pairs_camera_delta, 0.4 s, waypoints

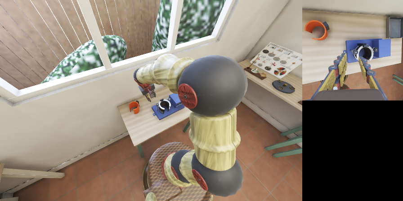R 4 -28 819, 21 38 90, 85 -52 2, 36. Camera 922, 0 -60 -80

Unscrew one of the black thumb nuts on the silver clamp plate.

position x=+14 y=+17 z=+12 rotation rx=+5.0 ry=+16.4 rz=+42.3
